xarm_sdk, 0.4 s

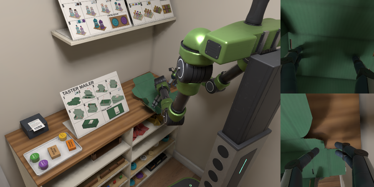R 647 -204 924, 17 4 -98, 19 -98 0, 40, tips 0 -29 145, 12 27 147, -12 28 147. L 544 -23 876, 12 4 -99, 19 -98 -1, 126, tips 0 75 145, 12 -73 146, -12 -75 146. Base. Camera -476 842 1845, 69 -46 -56, -51 -86 6
right.set_servo_cartesian([646.7, -204.0, 924.2, -179.9, -10.1, 10.9])
right.set_gripper_position(269)
right.move_thumb(0.0, -29.3, 145.3)
right.move_index(11.5, 27.4, 146.9)
right.move_middle(-11.5, 27.8, 146.6)
left.set_servo_cartesian([543.9, -23.0, 876.3, -179.2, -7.2, 11.1])
left.set_gripper_position(850)
left.move_thumb(0.0, 75.5, 144.9)
left.move_index(11.5, -73.5, 146.4)
left.move_middle(-11.5, -75.4, 145.9)
base.move(0.0, 0.0, 0.0)

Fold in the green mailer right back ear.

right.set_servo_cartesian([695.0, -200.1, 892.9, -180.1, -6.8, 10.8])
right.set_gripper_position(268)
right.move_thumb(0.0, -29.1, 145.3)
right.move_index(11.5, 27.6, 147.0)
right.move_middle(-11.5, 27.9, 147.0)
left.set_servo_cartesian([543.0, -21.8, 865.8, -179.1, -7.2, 11.0])
left.set_gripper_position(793)
left.move_thumb(0.0, 73.7, 145.8)
left.move_index(11.5, -73.8, 146.3)
left.move_middle(-11.5, -64.2, 149.8)
base.move(-0.2, 0.2, 0.0)
